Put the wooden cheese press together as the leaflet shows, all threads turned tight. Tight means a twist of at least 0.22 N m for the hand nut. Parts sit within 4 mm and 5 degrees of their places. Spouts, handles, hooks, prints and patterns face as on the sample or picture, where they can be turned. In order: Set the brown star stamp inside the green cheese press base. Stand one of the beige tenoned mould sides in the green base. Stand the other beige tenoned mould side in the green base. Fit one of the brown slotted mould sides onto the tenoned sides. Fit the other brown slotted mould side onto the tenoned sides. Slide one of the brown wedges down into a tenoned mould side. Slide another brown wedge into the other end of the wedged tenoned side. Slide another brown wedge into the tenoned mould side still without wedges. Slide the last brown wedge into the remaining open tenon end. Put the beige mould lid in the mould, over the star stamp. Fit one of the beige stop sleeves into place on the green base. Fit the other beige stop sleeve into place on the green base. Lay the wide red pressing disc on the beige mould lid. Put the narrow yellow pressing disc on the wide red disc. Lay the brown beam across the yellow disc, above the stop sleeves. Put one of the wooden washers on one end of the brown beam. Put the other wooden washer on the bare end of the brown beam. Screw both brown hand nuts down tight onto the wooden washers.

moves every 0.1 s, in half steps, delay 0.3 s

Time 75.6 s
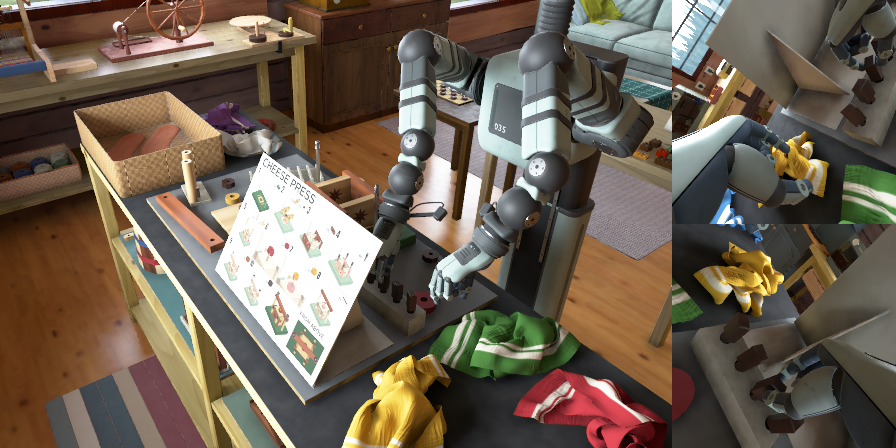C533 R526677476501600500445500417003t513529605i513553605m505536562r492534556e547583551 L552662442500600500595500530023t513486604i513436605m505463562r492466556e594570494

R500446502t502514495i503485495m500500497r500500498
R501430504m500500497r500500498
R503426503r500500498
R503426503m500500497r500500498
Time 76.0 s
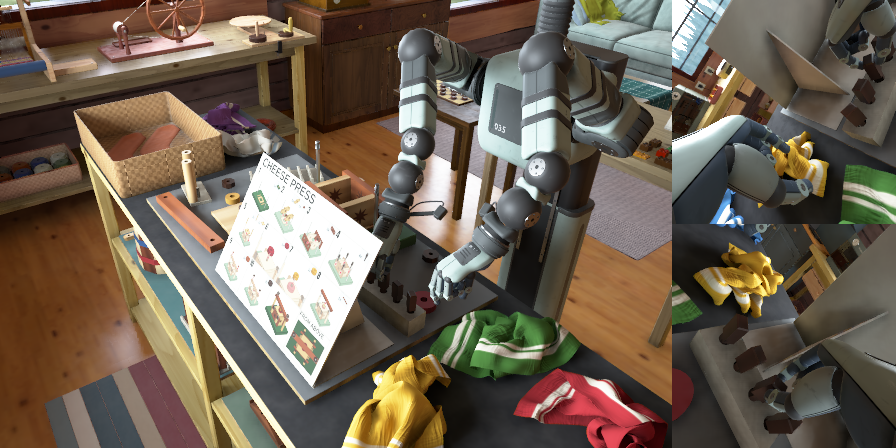C533 R526675475501600500445501417001t513531604i513552605m505536560r492534553e547582552 L552662442500600500595500530023t513486604i513436605m505463562r492466556e594570494

R499428506
R493440516500502500500m500500497r500500498
R486454530500506500500
R473462553500512500500
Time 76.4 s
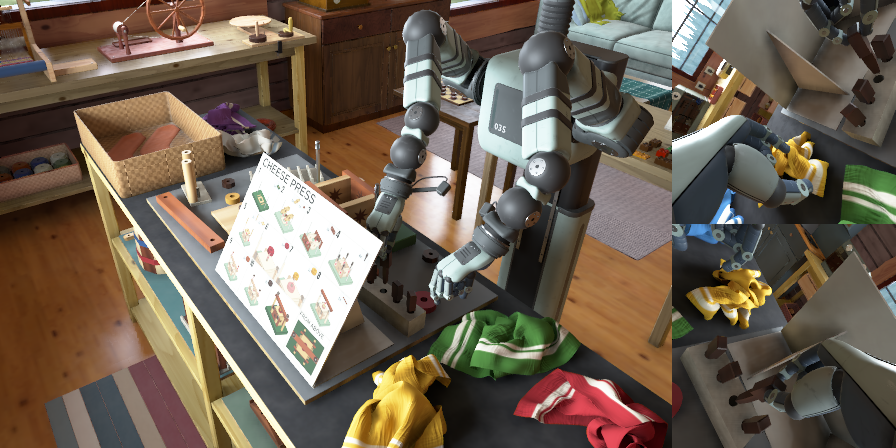C533 R526660475500600500445500417001t513530604i515551605m505536557r492534551e550573556 L552662442500600500595500530023t513486604i513436605m505463562r492466556e594570494

R460464577500516500500m500501499r500501498
R451464595500522500500
R453466601500526500500
R453470601500528500500
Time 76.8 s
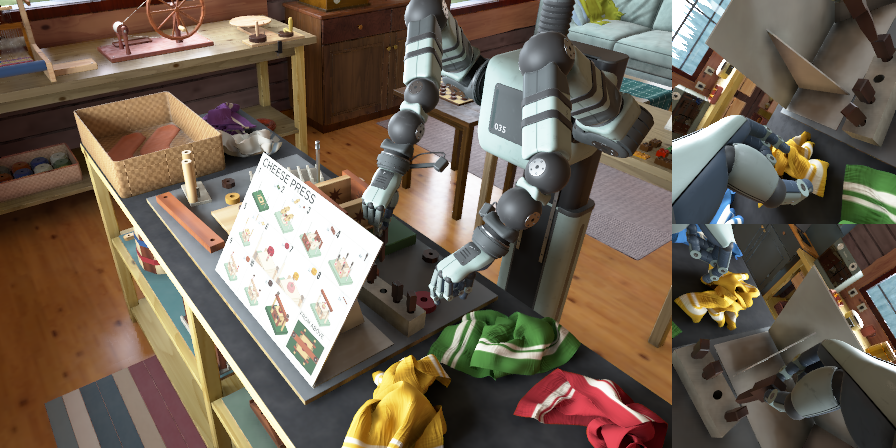C533 R522649483500600500440500420001t513530604i515551605m505536554r492534549e549564566 L552662442500600500595500530023t513486604i513436605m505463562r492466556e594570494

R451474603500528500500
R451480601500526500500e485482569
R450486599500524500500e484490565
R449500593502522500500e482496557
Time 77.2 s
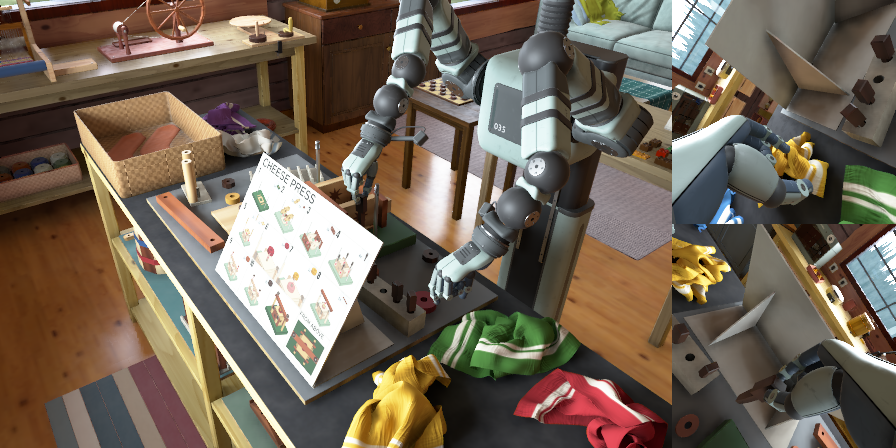C533 R512642503500600500426500433001t513530604i515551605m505537553r492535547e547556581 L552662442500600500595500530023t513486604i513436605m505463562r492466556e594570494

R451512583502516500500t503514495m500500499r500501500
R466526557500508500500
R482536531500504502500
R494546511
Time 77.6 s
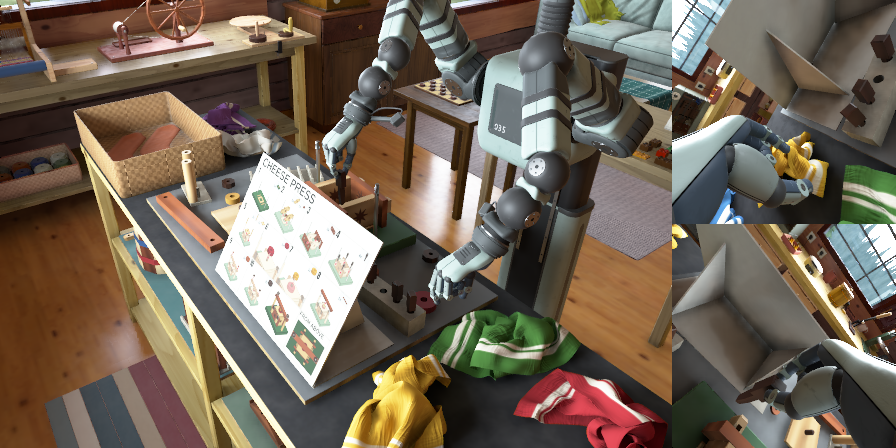C533 R501641523501600500416500446001t513530604i515551605m505537553r492535547e544555594 L552662442500600500595500530023t513486604i513436605m505463562r492466556e594570494

R502548502
R504532499
hold
hold
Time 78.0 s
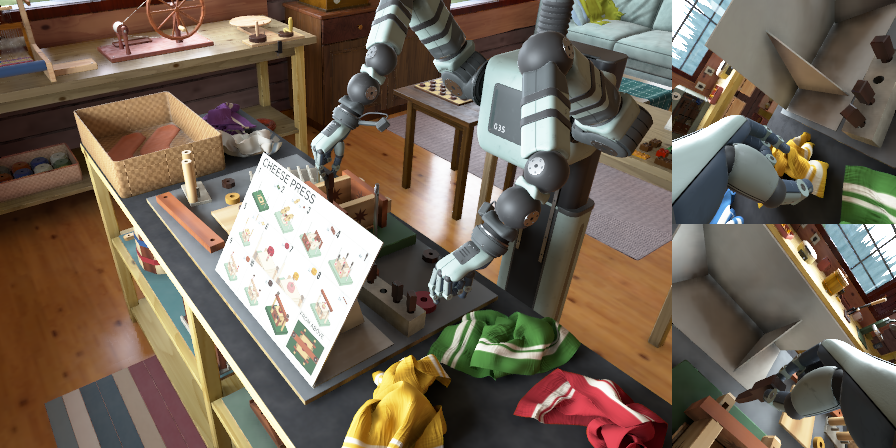C533 R497649529500600500414500448001t514530604i515551605m505537552r492536547e540558593 L552662442500600500595500530023t513486604i513436605m505463562r492466556e594570494

hold
hold
hold
R502498500
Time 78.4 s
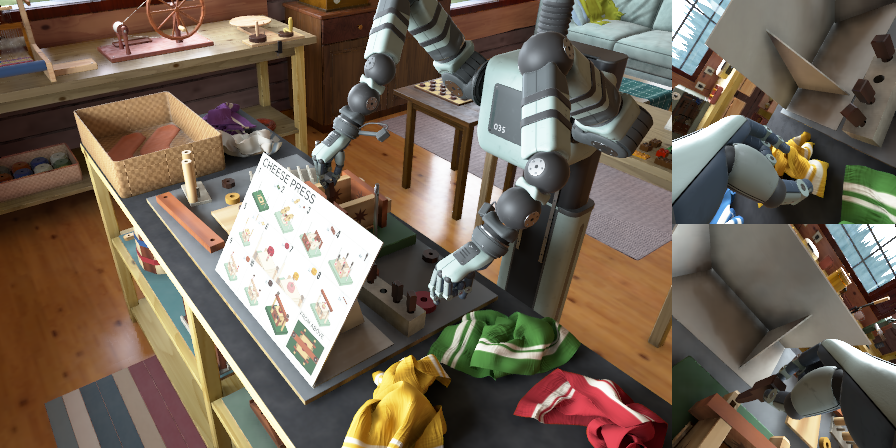C533 R497652529500600500414500448001t514530604i515551605m505537552r492536547e539559593 L552662442500600500595500530023t513486604i513436605m505463562r492466556e594570494

R502498500
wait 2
R508506508498504502500
R513514513497506507500
R513516513497506507500
